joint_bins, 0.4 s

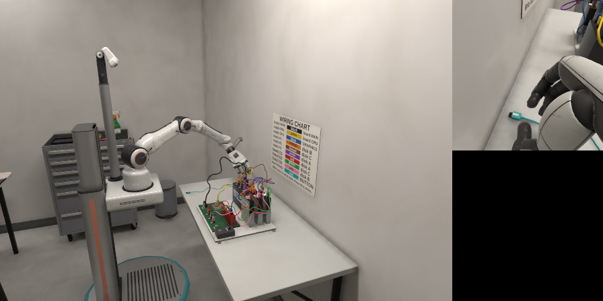R joints -27 63 58 -74 79 132, 829 179 74, 49 -3 -87, -5 -100 1, 15, tips 24 41 155, 24 93 157, 9 62 105, -14 57 94, -30 55 85. Torso joints 535. Base. Camera 46 -1537 814, 32 90 -29, 94 -34 -1

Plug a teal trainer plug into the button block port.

130 142 114 130 126 128 28 128 128 128 128 128 128 128 128 128 128 128 128 128 128 128 128 128 128 128
